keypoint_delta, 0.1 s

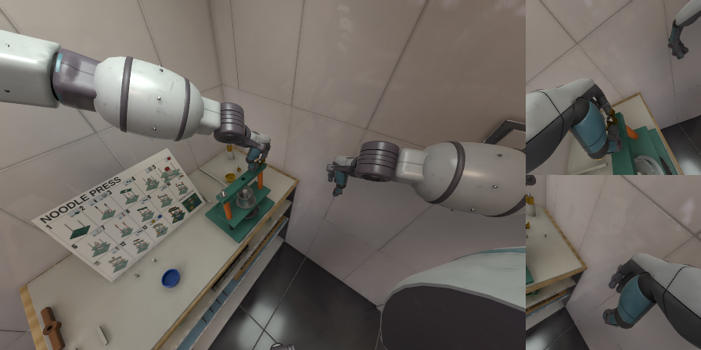R 274 506 440, 0 100 0, 17 0 98, 48, tips 21 23 153, 34 92 154, 10 92 155. L -16 462 511, -2 100 0, -50 0 -87, 12, tips 24 -35 133, 26 -81 136, 8 -54 93. Base. Head -15 46. Camera 1539, 0 72 70, 100 0 0

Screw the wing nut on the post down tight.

R500500500499501495501501504t500500500 L500500500499500507502500494t500500500i499501500m500500499 B500500500
